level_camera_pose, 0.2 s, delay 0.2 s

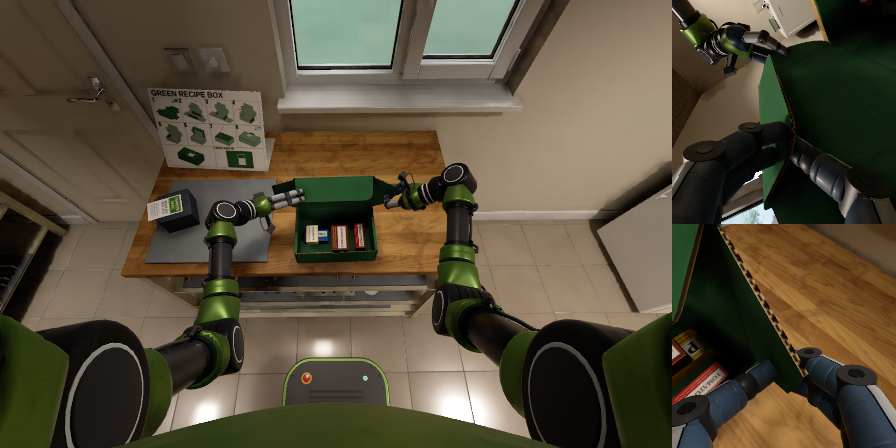R 174 764 554, -43 69 58, 68 -17 71, 0, tips 0 -13 143, 12 0 143, -12 6 145. L -111 725 520, 94 0 34, -20 80 56, 0, tips 0 7 144, 12 -6 145, -12 -11 146. Base. Head 0 60. Camera 1756, 0 87 50, 100 0 0
R544691389457569558568483571000t500500500i500500500m500500500 L472681380594500534480580556000t500500500i500500500m500500500 B500500500 E500500

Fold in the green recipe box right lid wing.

R544691389457569559569483571000t500521489i500487492m500481490 L472679377598497521492586551000t500478487i500512495m500529484
